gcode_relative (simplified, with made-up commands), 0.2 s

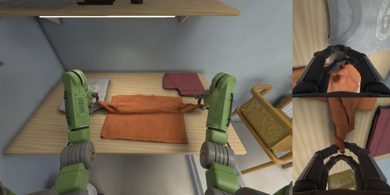R 606 -350 54, 29 -5 -96, 96 1 29, 0, tips 18 -4 147, 18 11 148, -18 4 146, -18 -5 146. L 606 321 70, 29 5 -96, 96 -1 29, 0, tips 18 1 146, 18 -7 148, -18 8 141, -18 23 144. Base. Head 0 46. Camera 115 0 637, 69 0 -72, 0 -100 0

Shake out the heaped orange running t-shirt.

T1 G91 G1 X10.4 Y-0.3 Z-1.9 A-0.5 B-0.6 C0.0 S0.0
T2 G91 G1 X10.4 Y1.2 Z0.1 A0.0 B-0.9 C0.0 S0.0
